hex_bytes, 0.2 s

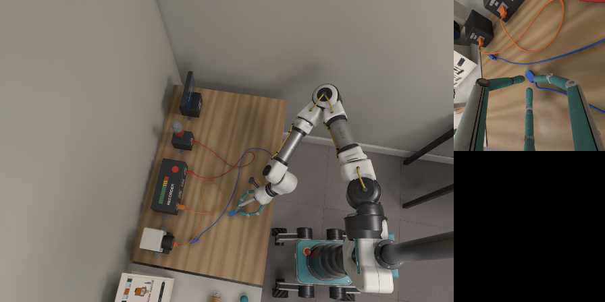R -5 1577 256, -65 71 -27, 65 70 27, 22, tips 0 -18 199, 15 8 199, -15 9 199. Camera 1619, -3 95 32, 100 4 0

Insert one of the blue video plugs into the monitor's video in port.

7EF80C8477FA8938A3DD2800800800800800800800800800
